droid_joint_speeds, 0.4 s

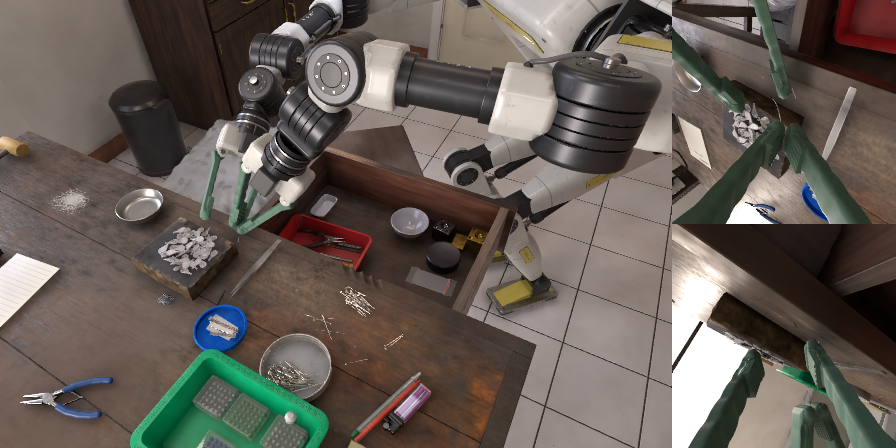R joints 133 -10 -92 43 -28 3 -131, 876 237 179, 48 72 -50, -82 17 -55, 44. L joints 155 41 -104 85 -60 0 5, 842 296 214, 54 -18 -82, -59 62 -52, 1. Torso joints 142. Camera 798 868 762, -14 -68 -72, -97 25 -5

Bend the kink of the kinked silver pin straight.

[-0.08, 0.12, 0.01, 0.24, 0.18, -0.01, -0.09, 0.75, 0.00, 0.00, 0.00, 0.00, 0.00, 0.00, 0.00, 1.00, 0.000]
